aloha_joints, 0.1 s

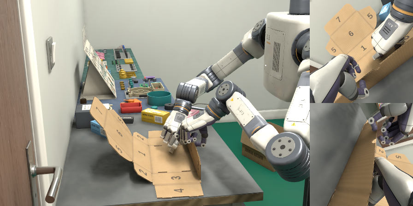R joints 38 37 -65 114 40 -54 -19, 475 -40 1, 38 -6 -92, 18 98 1, 30, tips 15 16 107, 16 79 108, 6 43 74, -10 40 66, -21 39 60. L joints 36 39 -66 134 11 -90 66, 424 85 59, 10 -2 -99, -98 14 -10, 11, tips 17 -28 105, 18 -64 103, 7 -43 70, -10 -40 62, -21 -40 56. Torso joints 682. Base. Camera 644 1303 582, -8 -95 -28, -100 9 -2
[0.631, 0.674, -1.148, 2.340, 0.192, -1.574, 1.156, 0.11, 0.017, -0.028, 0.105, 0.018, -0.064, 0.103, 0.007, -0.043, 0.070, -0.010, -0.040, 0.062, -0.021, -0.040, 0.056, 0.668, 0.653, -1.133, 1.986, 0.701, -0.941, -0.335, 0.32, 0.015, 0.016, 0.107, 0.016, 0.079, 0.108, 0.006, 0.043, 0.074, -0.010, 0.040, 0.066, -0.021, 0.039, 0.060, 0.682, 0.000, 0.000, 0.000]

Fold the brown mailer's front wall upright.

[0.632, 0.649, -1.139, 2.318, 0.201, -1.619, 1.176, 0.00, 0.018, -0.037, 0.102, 0.018, -0.059, 0.103, 0.007, -0.043, 0.067, -0.010, -0.040, 0.059, -0.021, -0.040, 0.054, 0.658, 0.654, -1.142, 1.963, 0.703, -0.921, -0.349, 0.33, 0.017, 0.014, 0.110, 0.016, 0.077, 0.109, 0.006, 0.044, 0.074, -0.010, 0.040, 0.067, -0.021, 0.039, 0.060, 0.682, 0.000, 0.000, 0.000]
